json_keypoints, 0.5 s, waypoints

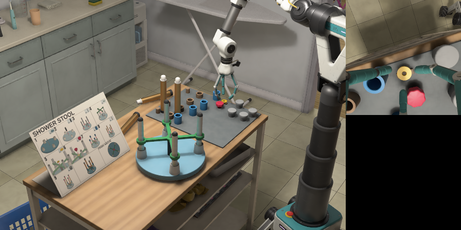R 145 -574 50, 0 0 -100, 48 88 0, 49, tips 0 -31 199, 27 16 199, -27 15 199. Base. Camera 1615 1197 1383, -46 -71 -54, -84 54 0
{"arm": {"points": [145.9, -574.3, 169.5, 128.8, -604.5, 49.5, 161.9, -543.5, 49.5], "thumb": [0.0, -31.4, 199.3], "index": [26.7, 15.7, 199.4], "middle": [-27.0, 15.3, 199.2]}, "base": [0.0, 0.0, 0.000]}

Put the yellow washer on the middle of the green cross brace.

{"arm": {"points": [147.7, -570.4, 142.3, 131.5, -601.3, 22.3, 164.7, -539.9, 22.3], "thumb": [0.0, -31.8, 199.1], "index": [27.5, 15.2, 199.1], "middle": [-27.2, 15.5, 199.3]}, "base": [0.2, -0.1, 0.000]}
